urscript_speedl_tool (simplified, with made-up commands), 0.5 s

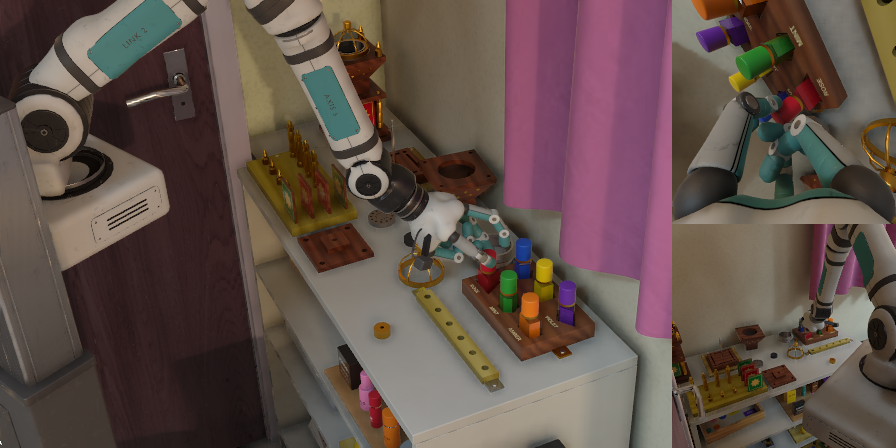R 161 1027 1420, 71 71 1, -23 22 95, 20, tips 0 -17 148, -22 7 87, -9 -14 111, -11 17 149, -39 -13 146. Base. Camera 1115, -4 55 83, 100 8 0

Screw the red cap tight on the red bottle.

speedl(in_tool([0.000, 0.000, 0.000, 0.06, 0.02, 0.06]), a=5)
rq_move(246)
set_thumb([0.000, 0.001, -0.003])
set_index([0.000, 0.000, 0.000])
set_middle([0.000, 0.000, 0.000])
set_ring([0.000, 0.000, 0.000])
set_little([0.000, 0.000, 0.000])
set_base([0.000, 0.000, 0.000])
